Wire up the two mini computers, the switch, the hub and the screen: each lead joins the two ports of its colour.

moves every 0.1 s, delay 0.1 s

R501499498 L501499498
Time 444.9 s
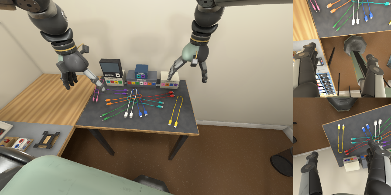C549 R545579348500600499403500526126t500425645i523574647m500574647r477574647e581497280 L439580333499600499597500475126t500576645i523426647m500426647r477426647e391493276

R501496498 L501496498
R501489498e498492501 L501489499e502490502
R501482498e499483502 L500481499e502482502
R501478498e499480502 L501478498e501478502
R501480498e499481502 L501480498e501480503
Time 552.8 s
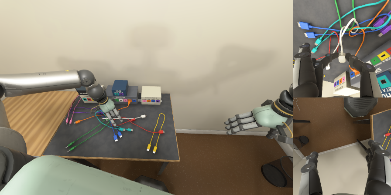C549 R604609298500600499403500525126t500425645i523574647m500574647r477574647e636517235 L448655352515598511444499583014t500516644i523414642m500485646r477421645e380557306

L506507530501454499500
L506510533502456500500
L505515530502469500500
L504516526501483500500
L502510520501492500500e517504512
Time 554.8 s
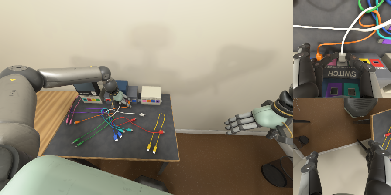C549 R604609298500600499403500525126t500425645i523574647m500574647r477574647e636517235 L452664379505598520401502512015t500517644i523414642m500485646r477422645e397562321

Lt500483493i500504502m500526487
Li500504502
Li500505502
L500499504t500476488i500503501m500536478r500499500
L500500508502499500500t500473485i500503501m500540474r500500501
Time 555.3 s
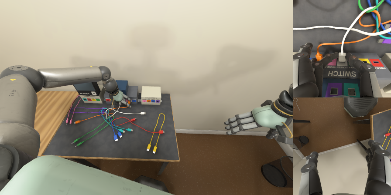C549 R604609298500600499403500525126t500425645i523574647m500574647r477574647e636517235 L452664379504598520401502512014t500517644i523420644m500485646r477422645e397562321

L500500511503499500500t500472485m500541474r500501500
L500499511
L501498508m500541473
L500499500r500502501
L500499497
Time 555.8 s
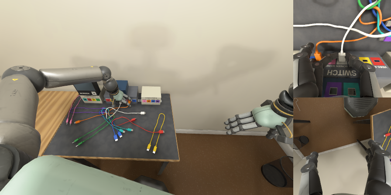C549 R604609299500600499403500525126t500425645i523574647m500574647r477574647e636517236 L452664381504598522401502511013t500516644i523422645m500485645r477420644e398563322

hold
hold
Lt500476488i500501501m500538477
Lt500480491i500502501m500531483r500503501
Lt500481492i500501501m500531484
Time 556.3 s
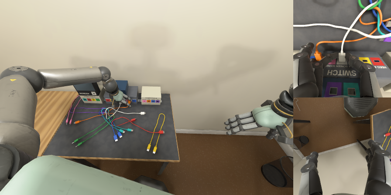C549 R604609298500600499403500525126t500425645i523574647m500574647r477574647e636517234 L452664380504597522401502511014t500516644i523422645m500485646r477421644e397563320

Lr500502501
L500499498
hold
Lt500478490m500532482
Lt500476488i500500499m500536479
Lt500473486m500539475
Lt500478490m500532482
Lt500492497i500499500m500512495r500501500
L499499499t500501500m500499500r500499500
L499497499i500500501r500499500
L499494497500499500500t500501500r500501500
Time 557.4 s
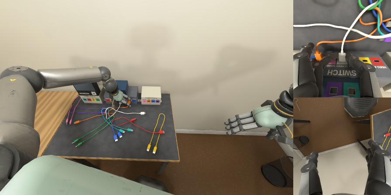C549 R604609298500600499403500525126t500425645i523574647m500574647r477574647e636517234 L452664380504597522401502511016t500517644i523422645m500484646r477421644e397563320

L496487488500496500500t500501500m500500499r500501500
L490482476500491500500t500503500m500498500
L480484462499480500500i500496498r500495498
L471489453498467500500t500503500i500487493m500497501r500486493e477494482
L467494451498459500500i500486492r500484490
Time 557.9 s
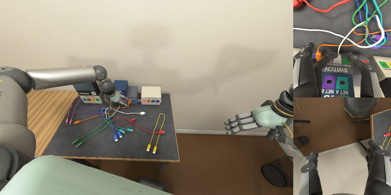C549 R604609298500600499403500525126t500425645i523574647m500574647r477574647e636517234 L447658370500597522400502494021t500520644i523422646m500482646r477420644e390560315

L467497452498456499500t500502500i500487492r500487491
L468499453497454499500i500489492m500499500r500489492
L470499457497454499500i500490492m500499500r500492494e485495485
L470500457498454499500i500492493r500495496e485493483
L469500456499453498500r500498498e483495477
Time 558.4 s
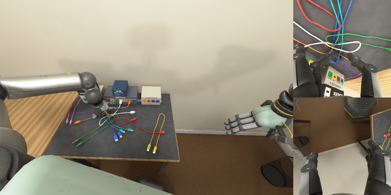C549 R604609298500600499403500525126t500425645i523574647m500574647r477574647e637517235 L429656345486598513437501423025t500522645i523403634m500480646r477399631e379559304

L468504455499454498500r500497497e478500469
L467508454499455498500i500498499
L467514454499458498500
L469520456499463498500
L474525463499474499500
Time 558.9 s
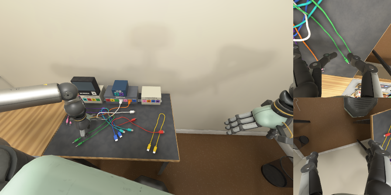C549 R605609298500600499403500525126t500425645i523574647m500574647r477574647e637517235 L411660320485599498518501402026t500522645i523397629m500479647r477400631e367559285

L482524475500487500500
L491515488501495500500
hold
L500499499500500500500
hold
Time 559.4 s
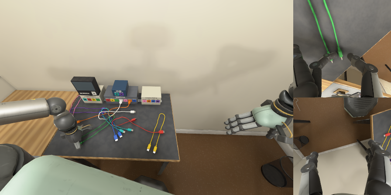C549 R605609298500600499403500525126t500425645i523574647m500574647r477574647e637517235 L403669309487599494543500410026t500523645i523397629m500479647r477400631e363559275

Lt500499500m500502500r500498498
L499500500t500501500m500501500
L497502501500501500500t500496499i500502501m500507498
L498505500t500499500i500501500m500501500r500497497
L499507499i500499499
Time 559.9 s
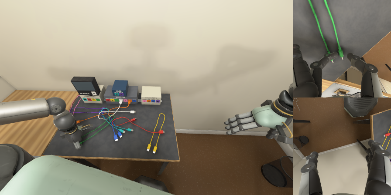C549 R605609298500600499403500525126t500425645i523574647m500574647r477574647e637517235 L402670309487599494542500409021t500521644i523399630m500483646r477401632e363559275

L501507498t500495499i500501501m500508498r500498498
L502504498t500500501i500499499m500500501r500497497
L502501498t500499500m500501500
Lt500500501i500499499m500496501r500497498
L500500499
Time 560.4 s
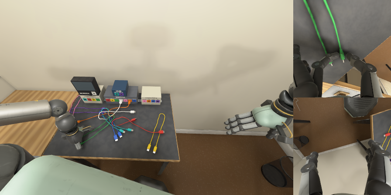C549 R605609298500600499403500525126t500425645i523574647m500574647r477574647e637517235 L402673309487599494542500409018t500520644i523398629m500484646r477401633e363559276

Lr500496496
Lt500499500m500501500
L500503500t500496500m500504500r500498498
L500506500t500495500
L501506501m500504500
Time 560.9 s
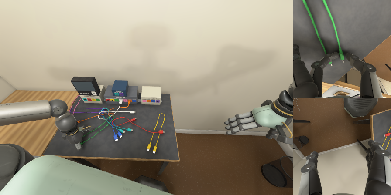C549 R604609299500600499403500525126t500425645i523574647m500574647r477574647e636517235 L402673309488599494542499409017t500518645i523398629m500484646r477398629e363560277

Lm500504500
Lt500496500m500504500
L501506503m500504500
L501504503m500504500
L501499502t500501500m500500501
